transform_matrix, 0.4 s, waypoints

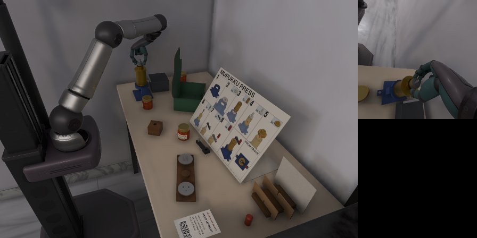R 422 406 203, 0 0 -100, -85 53 0, 28, tips 15 23 124, 24 66 125, 6 66 125, -10 41 66, -22 39 60. Base. Camera 213 -826 731, 27 76 -59, 94 -33 1
matrix: -0.525 -0.851 0.003 0.422 -0.851 0.525 0.003 0.406 -0.004 -0.001 -1.000 0.203; gripper: 0.028; thumb: 0.015 0.023 0.124; index: 0.024 0.066 0.125; middle: 0.006 0.066 0.125; ring: -0.010 0.041 0.066; little: -0.022 0.039 0.060
base: 0.000 0.000 0.000

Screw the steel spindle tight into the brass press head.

matrix: -0.521 -0.854 -0.001 0.422 -0.854 0.521 0.002 0.406 -0.001 0.002 -1.000 0.203; gripper: 0.007; thumb: 0.017 0.047 0.118; index: 0.023 0.057 0.122; middle: 0.006 0.057 0.121; ring: -0.010 0.041 0.063; little: -0.021 0.039 0.057
